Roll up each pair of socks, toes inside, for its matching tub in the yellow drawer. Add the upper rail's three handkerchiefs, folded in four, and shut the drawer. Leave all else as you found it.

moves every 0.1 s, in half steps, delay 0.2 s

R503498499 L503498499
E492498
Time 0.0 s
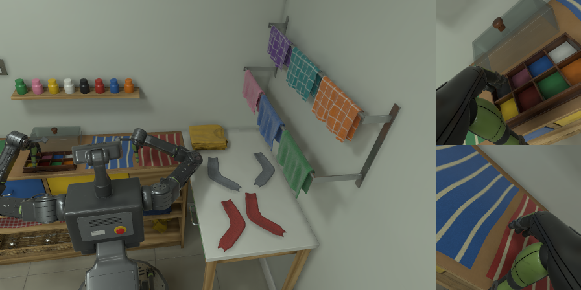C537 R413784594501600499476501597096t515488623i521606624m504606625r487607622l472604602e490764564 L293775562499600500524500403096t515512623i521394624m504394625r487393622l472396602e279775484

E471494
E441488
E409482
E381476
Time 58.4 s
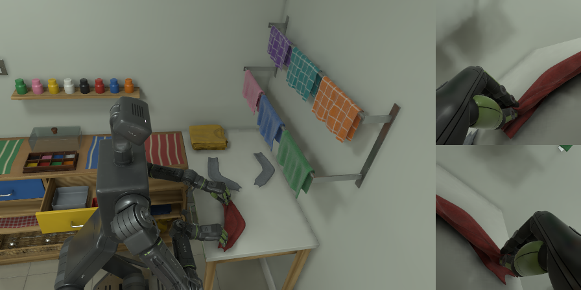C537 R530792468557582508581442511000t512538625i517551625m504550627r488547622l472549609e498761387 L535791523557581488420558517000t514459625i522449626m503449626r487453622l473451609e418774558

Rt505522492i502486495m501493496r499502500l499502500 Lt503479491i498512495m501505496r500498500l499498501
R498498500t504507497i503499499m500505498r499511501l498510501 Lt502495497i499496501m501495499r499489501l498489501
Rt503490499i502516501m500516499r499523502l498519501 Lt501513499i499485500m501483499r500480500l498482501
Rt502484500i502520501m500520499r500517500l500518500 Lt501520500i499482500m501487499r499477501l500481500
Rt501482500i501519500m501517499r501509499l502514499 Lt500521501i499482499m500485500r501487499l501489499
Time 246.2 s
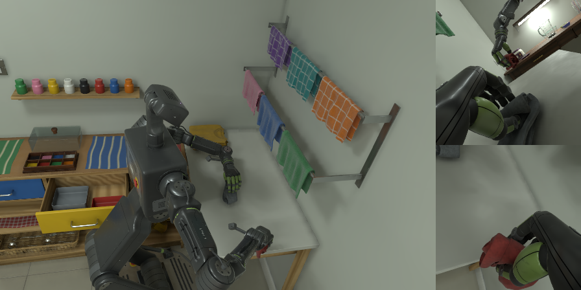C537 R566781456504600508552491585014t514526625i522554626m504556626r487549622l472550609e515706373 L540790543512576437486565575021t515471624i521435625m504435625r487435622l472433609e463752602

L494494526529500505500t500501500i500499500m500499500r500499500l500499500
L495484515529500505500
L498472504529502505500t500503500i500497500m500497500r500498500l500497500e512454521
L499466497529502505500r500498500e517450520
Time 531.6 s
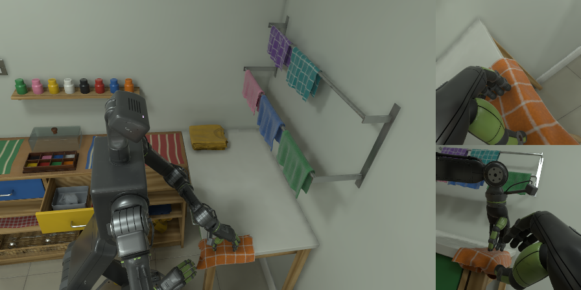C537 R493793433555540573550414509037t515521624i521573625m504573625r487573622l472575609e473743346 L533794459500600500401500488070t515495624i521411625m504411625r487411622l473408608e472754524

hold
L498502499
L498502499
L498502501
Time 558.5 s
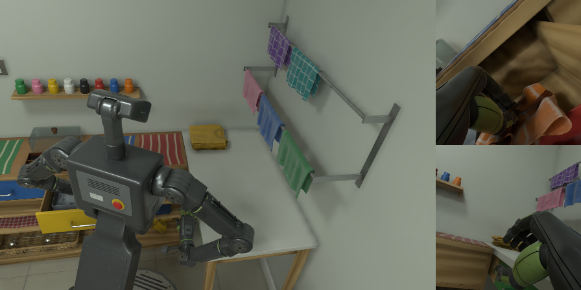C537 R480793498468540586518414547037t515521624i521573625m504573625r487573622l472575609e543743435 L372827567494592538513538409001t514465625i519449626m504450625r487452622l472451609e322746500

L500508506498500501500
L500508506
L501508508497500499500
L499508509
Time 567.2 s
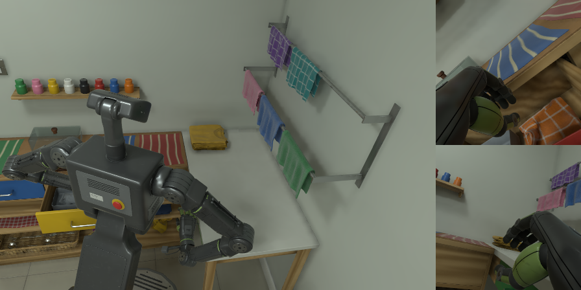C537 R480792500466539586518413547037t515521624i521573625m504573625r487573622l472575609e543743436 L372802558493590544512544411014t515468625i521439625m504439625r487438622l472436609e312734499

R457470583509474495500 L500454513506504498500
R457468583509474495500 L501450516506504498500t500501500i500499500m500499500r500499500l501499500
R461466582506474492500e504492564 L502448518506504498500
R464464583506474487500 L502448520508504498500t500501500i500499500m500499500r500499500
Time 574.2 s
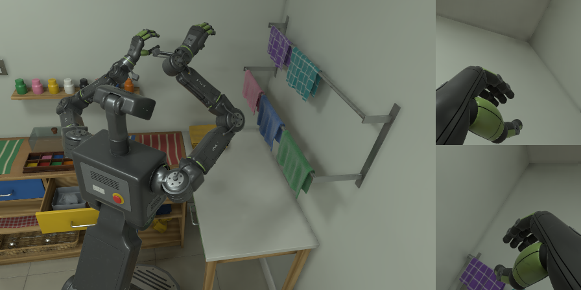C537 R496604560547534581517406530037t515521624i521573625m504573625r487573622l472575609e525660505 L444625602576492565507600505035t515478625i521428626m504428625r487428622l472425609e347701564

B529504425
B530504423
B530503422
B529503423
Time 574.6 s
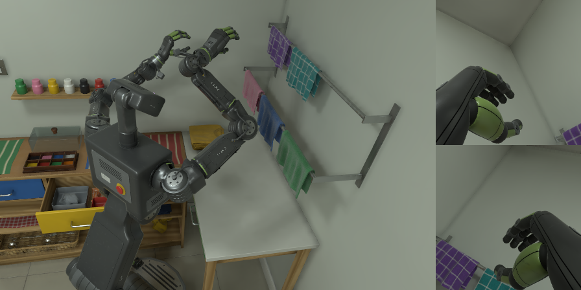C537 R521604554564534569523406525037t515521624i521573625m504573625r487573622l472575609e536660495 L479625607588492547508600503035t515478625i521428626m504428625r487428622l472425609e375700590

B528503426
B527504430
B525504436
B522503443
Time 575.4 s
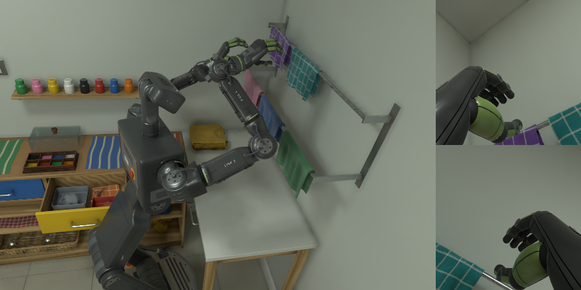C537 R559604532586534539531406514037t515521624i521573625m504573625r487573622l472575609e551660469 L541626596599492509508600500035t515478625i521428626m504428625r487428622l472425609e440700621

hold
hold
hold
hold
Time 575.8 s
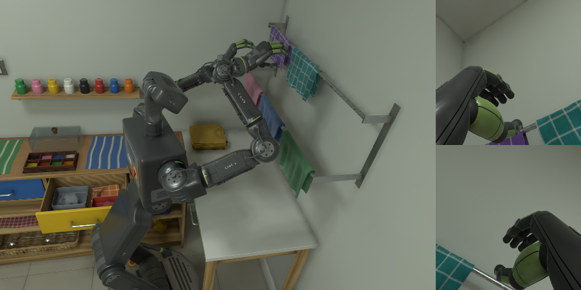C537 R562604528587534535532406513037t515521624i521573625m504573625r487573622l472575609e552660466 L547625593600492505508600500035t515478625i521428626m504428625r487428622l472425609e450700623

hold
hold
hold
hold
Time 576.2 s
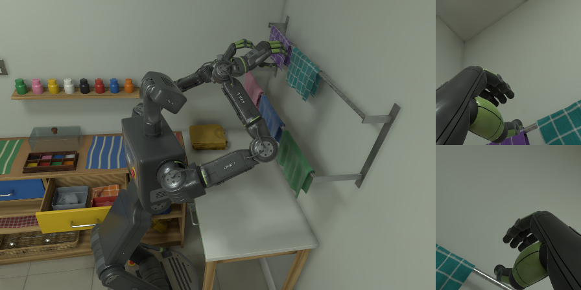C537 R562604528587534535532406513037t515521624i521573625m504573625r487573622l472575609e552660466 L546625593600492505508600500035t515478625i521428626m504428625r487428622l472425609e450700623

hold
R511502501 L513496497
R527508509 L530496497
R547516514 L551494496
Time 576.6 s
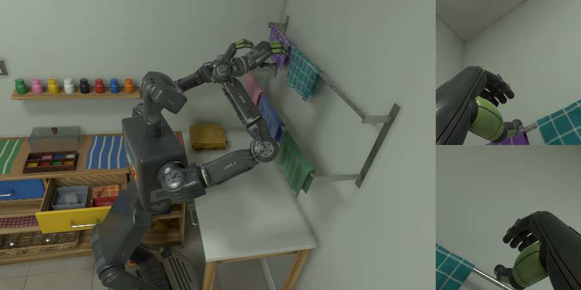C537 R562604528587534536531406513037t515521624i521573625m504573625r487573622l472575609e552660466 L547625593600492505508600500035t515478625i521428626m504428625r487428622l472425609e450700623

R557520520 L563492498
R561522521 L567492500
R557520520 L565492499
R549518518 L557492497503500499500
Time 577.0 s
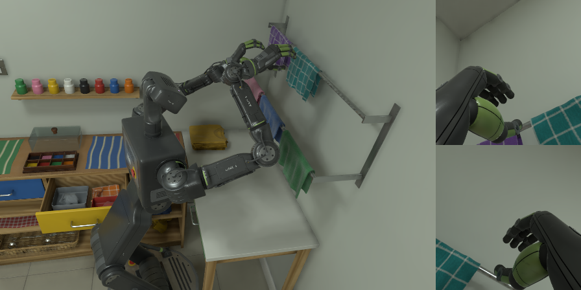C537 R573608533587534535532406513037t515521624i521573625m504573625r487573622l472575609e554665466 L559624594600492505508600500035t515478625i521428626m504428625r487428622l472425609e459701620

R543516517e506518496 L550492498
R534512512 L538492499
R523508507 L528494498
R510502503 L513496497
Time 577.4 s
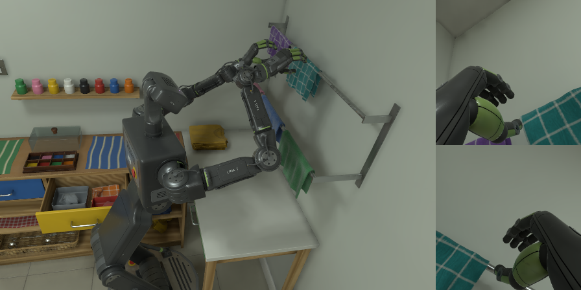C537 R584612537587534535532406513037t515521624i521573625m504573625r487573622l472575609e556670465 L571623594600492505508600501035t515478625i521428626m504428625r487428622l472425609e471701615

R501498498
hold
R497498496
R501500498 L501498498
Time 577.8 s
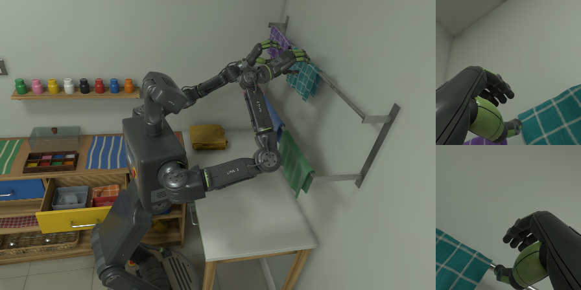C537 R587613538587534536532406513037t515521624i521573625m504573625r487573622l472575609e556672465 L574623594600491505509600501035t515478625i521428626m504428625r487428622l472425609e475701613

R515506505501502498500 L517496502499500497500
R530512515503502495500 L534494503500500496500
R538516519503502495500 L542496505500500496500
R539516517503502495500 L542496505500502496500
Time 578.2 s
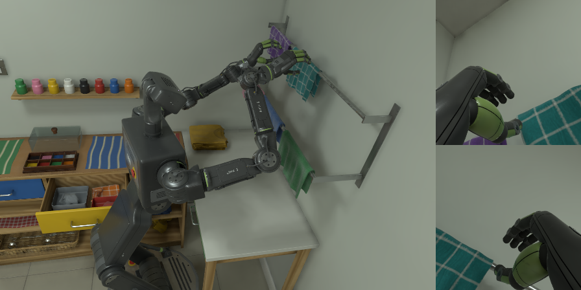C537 R589614540588533535531406512037t515521624i521573625m504573625r487573622l472575609e556673466 L577622595599490505510599500035t515478625i521428626m504428625r487428622l472425609e476702611

R534514517504502493500 L540494504500502496500
R530514517 L534494503500500496500
R516508508502500496500 L520496501
L505496498501500498500
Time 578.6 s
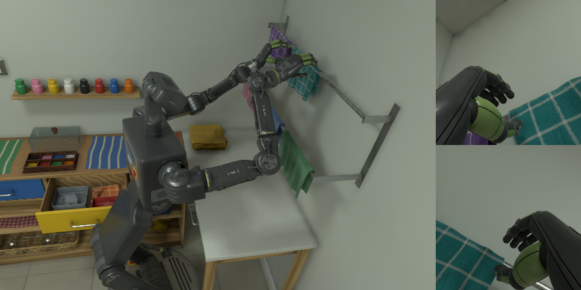C537 R598618544590529534527404510037t515521624i521573625m504573625r487573622l472575609e557677467 L587622597599487504513599500035t515478625i521428626m504428625r487428622l472425609e486704604

R497496496
hold
hold
hold
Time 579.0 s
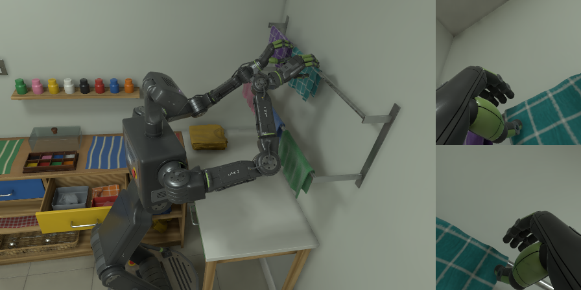C537 R599618545590528534526404510037t515521624i521573625m504573625r487573622l472575609e557679468 L588621597599486504514599500035t515478625i521428626m504428625r487428622l472425609e490704600

R501498498t500502500i500499500 L499498497
R504500500t501509499i500496499m500498499 L502498496
R506500501t500501500i500499500m500499500r500499500l500499500 L506496496t500499500i500501500m500501500r500501500l500501500
R506500501t500507499i500496500m500497500 L506496496
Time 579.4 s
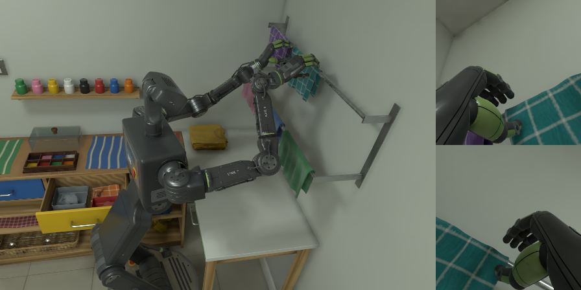C537 R600618545590528534526404510036t515522624i521572625m504573625r487573622l472575609e557678468 L589621597599486504514599500035t515478625i521428626m504428625r487428622l472425609e490704600

R506500501t500500501i500500501m500500501 L506496496
R508502502t500498501m500499500r500499500l500499500 L505496498r500502500l500503500
R508502502r500499500 L505494498t500499500i500501500m500501500r500501500l500501500
R508500502l500499500 L505496498
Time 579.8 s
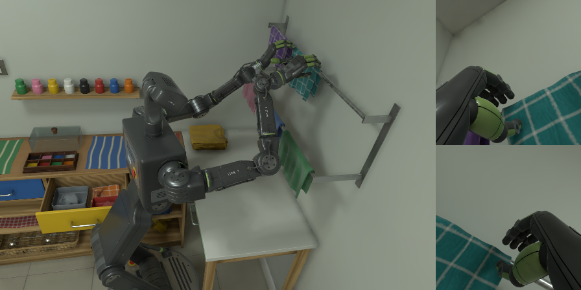C537 R602619546590528534526404510028t515527624i521570625m504571625r487572622l472574609e557679468 L591621597599486504514599500034t515477625i521429626m504429625r487429622l472426609e492704598

R508500502e500496500 L506496496
R508500502i500499500r500499500l500499500 L506496496t500498500i500501500r500505500l500505500
R507500499 L505496498t500499500r501500500l500501500
R506502501 L506498496r500499500
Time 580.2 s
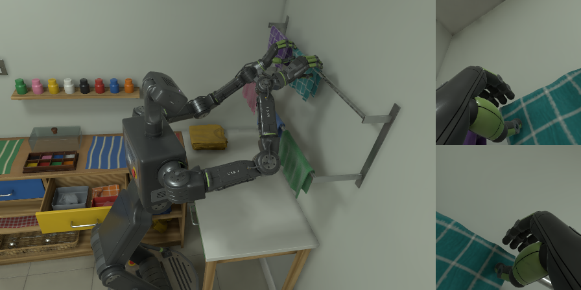C537 R604620547590528534526404510031t515524624i521570626m504570625r487571622l472573609e557679469 L593621597599486504514599500032t515477625i521430626m504430625r487430622l472427609e493703596

R506500501 L506496496500502500500
R506500501 L505496498
R504500500 L503496499
L499498497
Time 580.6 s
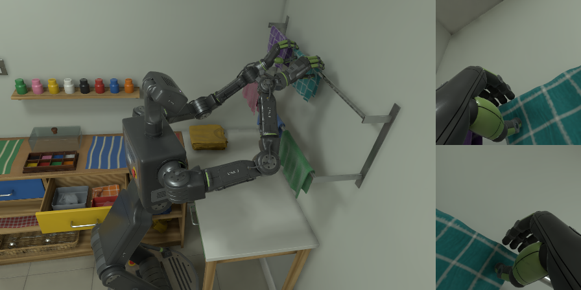C537 R606620548590528534526404510031t515524624i521569626m504570625r487570622l472572609e557679469 L595621597599486503514599500031t515476625i521431625m504430625r487430622l472428609e495703594

R498498499 L497498496
hold
hold
hold
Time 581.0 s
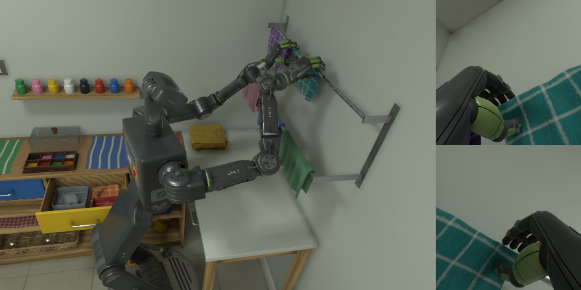C537 R607621548590528534526404510031t515524624i521569626m504570625r487570622l472572609e557679469 L595621597599486503514599500031t515476625i521431625m504430625r487430622l472428609e496702593

Rt500505500i500494500m500496500r500495500l500495500 Lt500495500i500505500m500505500r500506500l500505500
hold
Ri500494500m500496500r500495500l500495500 Lt500495500i500506500m500505500r500506500l500505500
Rt500504500i500494500m500496500r500495500l501494500 Lt500495500i500506500m500506500r500501499l501506500
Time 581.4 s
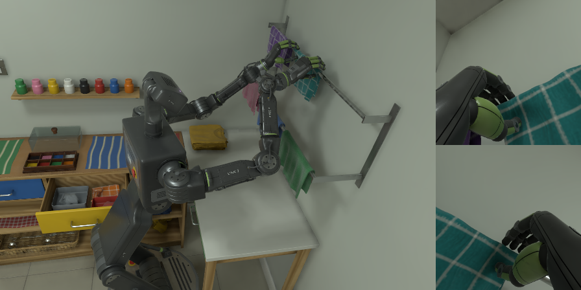C537 R607621548590528534526404510026t515526624i521566626m504568625r487568622l472570609e557679469 L595621597599486503514599500026t515473625i521433626m504432626r487433622l472431609e496702593

Rt500504500i500494500m500496500r500495500l501494500 Lt500496500i500507500m500506500l501506500
R499498497t500504500i500493499m500496500r500495500l500494500 Lt500495500i500508499m500507499l500506500
Rt500504500i500492499m500496500r500495500l500495500 Lt500495500i500510499m500508499l500505500
Rt500505500i500496499m500496500r500495500l500495500 Lt500495500i499505499m500504499l500505500
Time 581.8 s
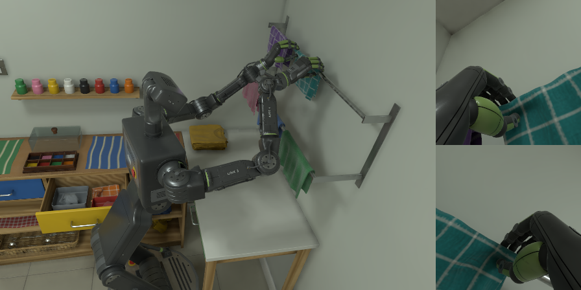C537 R606620548590527534526404510017t515531624i521562626m504563625r487561622l473563609e557679469 L595620597599486503514599500017t515468625i522436627m504435627r487435621l473438609e496702593

Rt500507500m500495500r500494500l500494500 Lt500494499m501504498l500506500
Rt500502499m500495500r500493499l500494500 Lt500492499l500506500
Rm500494500r500497499l500494500 Lt500495499i500508498m500505498l500501499
Rm500493499r501497498l500494500 Lt501491497i500509497m500506498l500502499
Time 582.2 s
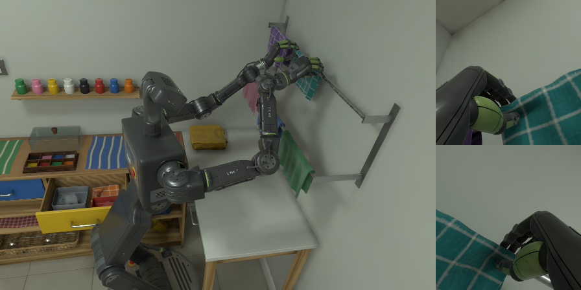C537 R606620548590527534525404510016t515530626i521560626m504560626r487559623l472556609e557679469 L595620597599485503515599500015t515466625i521438627m504436627r487434621l472443610e496702593

Rt500507499i500497499m500497498r501496498l501500500 Lt501489496i500510497m500507498
Rt500511498i499494498m500496497l501503500 Ll500501500
Rt500513497 Ll500501500
Rt501514496i499493498m500495498 Ll500502500
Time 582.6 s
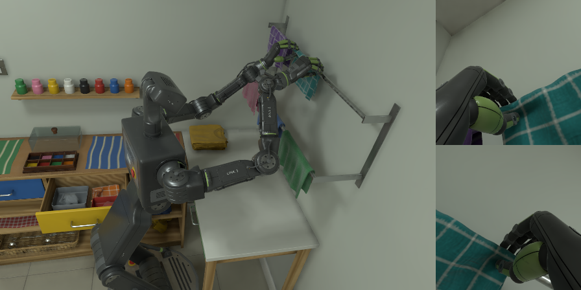C537 R606620548590527535525404510015t515529625i521560626m504560627r487558623l473551610e557679469 L594620597599485503515599501014t515466625i522439626m504436627r487434621l472444609e496702593

Rt501515496
Rt501516496i500492498m501494498
Rt501516495i500492497
Rl500499499
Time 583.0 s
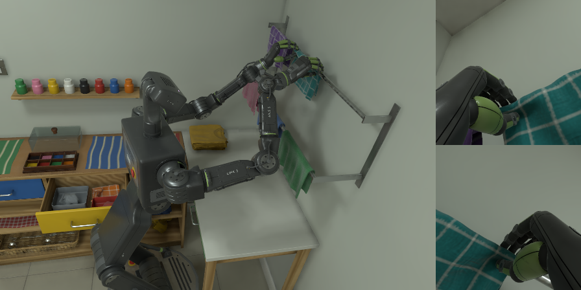C537 R606620548590527535525404510015t515530625i521560626m503560627r487559623l473554610e557679469 L594620597599485503515599501013t514466625i522439626m504436627r487434621l472444610e496702593

Ri499491497
hold
hold
R501502498t501519495i500490497m500493497r501495498l500501500 L504506500
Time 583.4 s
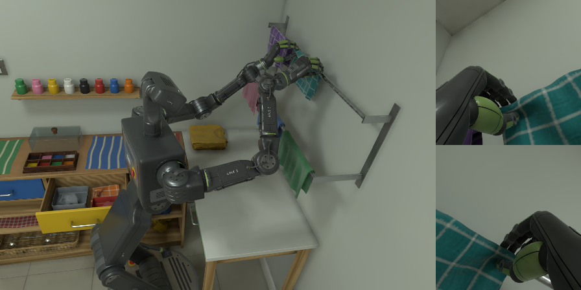C537 R606620548590527535525404510014t515530625i521559626m504560627r487559623l473553609e557679469 L594620597599485503515599501013t514466625i522439626m504436627r487434621l472444610e496702593

Rt502524492i500488496m500491496 L502506501
R499500497t502525492i499487495r501494498 L500506500
R497500496t502525491i499486495
Rt502525491 L500504500
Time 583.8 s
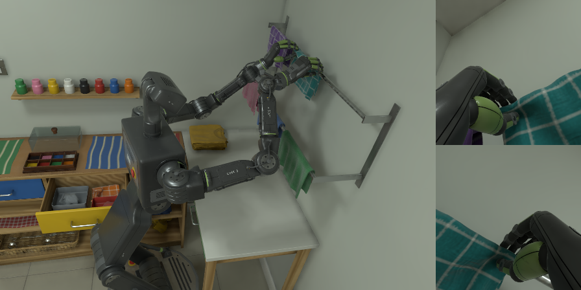C537 R606620548590527535526404510013t515531625i521559626m504560627r487558623l473554609e557679469 L594620597599485503515599501013t514465625i522439626m504436627r487434621l472445610e496702593

R498500495m501491496 L498504499
Rt501515495i500494498m501494498 L500506500
R508504497i499494498 L504506502t501493498
R506504496t501512495i499493497m500494498 L504504502t501494499i499504499
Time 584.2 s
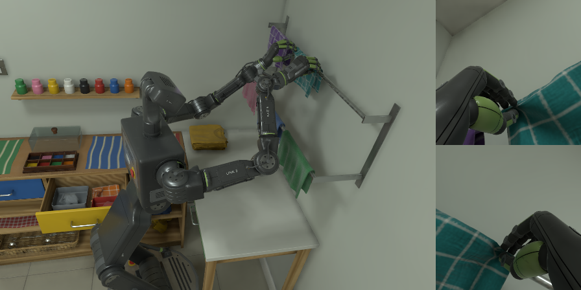C537 R604619548590527535525404510001t516540623i521554625m504558625r488553621l473554609e557679469 L593620597599485503515599500004t515461623i521445625m504439626r487434621l472446610e495703594

R504502497t501513495i499492497r500499500 L502504501t501493498i499505499r501501500
R502502496t501514494m500493497 L500504500t501493497m500504498
Rt501515494i500491496 Lt501492497i500506498m500505498
R501502494t501512496i500492498m501494498 L499504497t501491496i500507497r500501500
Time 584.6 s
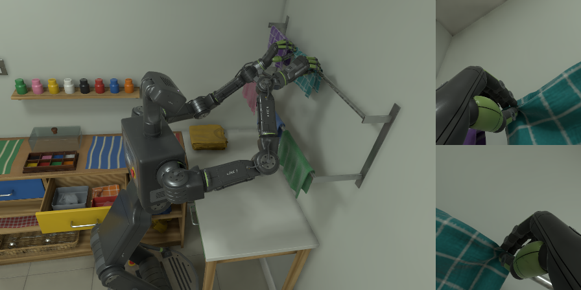C537 R604619547590527535525404510001t516541623i520555625m504557625r488553621l473554609e557679469 L592620597599485503515599500001t515459623i521445625m504440626r488435621l472446610e494703595

R499500493t500506498i500495498m500495498l500501500 L498504499t501490496
R496500494t500502499i500497499m500496499 L496502498t501492497i499506498
R494498495t500503499 L494502499t500497499i499504499m500503499
R492498494t500505499i500496499l499501500 L492500498
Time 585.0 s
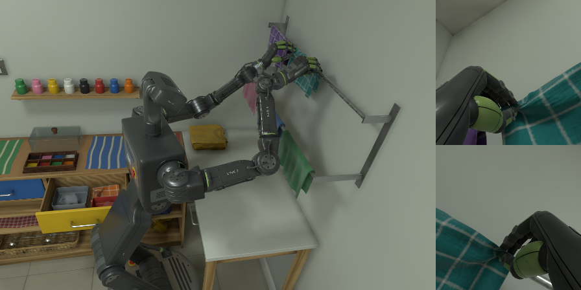C537 R604619547590527534526404510001t516540623i521555625m504557626r488552621l473554609e557679469 L592621597599486503514599500000t515458623i521445625m504440625r488436621l472446610e493704596

R492496494t500506499m500496499 L490500497
R492496494t500507498i499495498 L490498497t501496499
R489494495t500509497i499493498m500496499 L487496498t501495498i500505498
R487492494t501510496 L486496497t501493498m500502499
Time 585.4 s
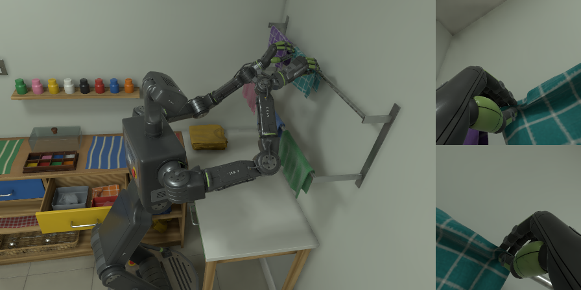C537 R603620547590528534526404510000t516540623i521555625m504555625r488552621l472555609e557679468 L591622597599486503514599500000t515459623i521445625m504442625r488436621l472446610e492704598

R487494494t501511496i500492497m501496498 L488498496t501494498
Rt501513496i500491497m501496498 L493498496
Rt501513495i500490496m501495498
Rt501514494r500499500
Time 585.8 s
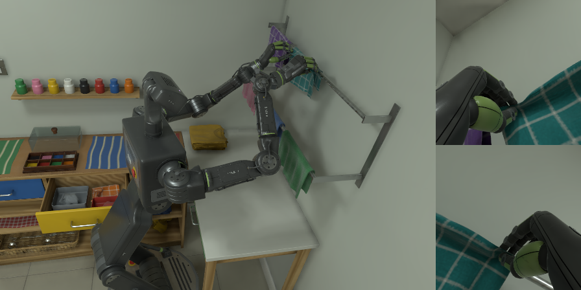C537 R601619546590527534526404510000t516541623i521555626m504554625r488552621l472555609e557678468 L589622597599486503514599500000t515458623i521445625m504442625r488436621l472446610e490704599

R499498497t501515494i499488496
Rt501516493m500494497
Rt501517493i498487495r500499499
Rm500494497
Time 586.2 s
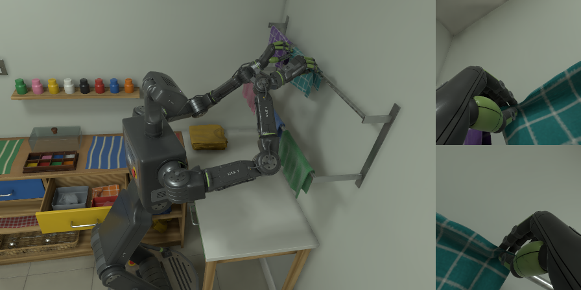C537 R601619546590528534526404510000t516542623i522555626m505554626r488551621l472555609e557679468 L589622597599486503514599500000t515458623i521445625m504442625r488436621l472446610e490704599

Rm500494497
hold
Rt502517493
hold
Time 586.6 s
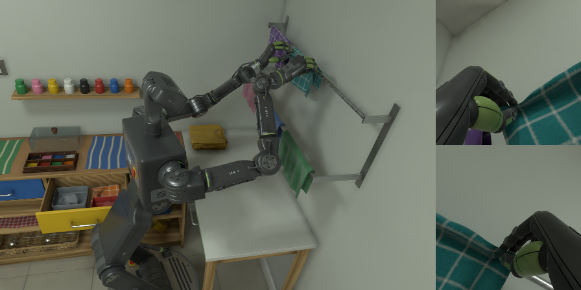C537 R601619546590528534526404510000t516542623i520555626m504554625r488550620l472555609e557678468 L589621597599486503514599500000t515458623i521445625m504442625r488436621l472446610e490704599

hold
hold
hold
hold
